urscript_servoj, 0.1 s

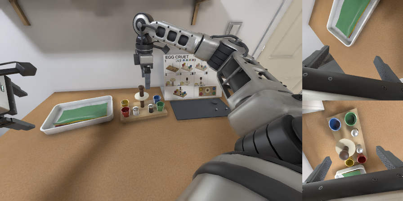R joints 103 50 -84 88 -82 105 -26, 478 -280 218, 1 0 -100, -91 42 -1, 110. L joints 119 36 -107 104 -95 73 -21, 521 135 221, 50 0 -87, -87 0 -50, 110. Torso joints 345. Base. Head -35 38. Camera 110 -50 431, 64 -46 -61, -58 -81 0
servoj([1.7931, 0.8807, -1.4707, 1.5341, -1.4372, 1.8374, -0.4605]) # right
rq_move(1) # right
servoj([2.0827, 0.6357, -1.8727, 1.8166, -1.6557, 1.2732, -0.3751]) # left
rq_move(0) # left
set_torso([0.345])
set_base([0.000, 0.000, 0.0000])
set_head([-0.6187, 0.6579])

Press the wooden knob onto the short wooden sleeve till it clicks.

servoj([1.8009, 0.9543, -1.4488, 1.6607, -1.4038, 1.8579, -0.4005]) # right
set_base([0.000, 0.000, 0.0006])
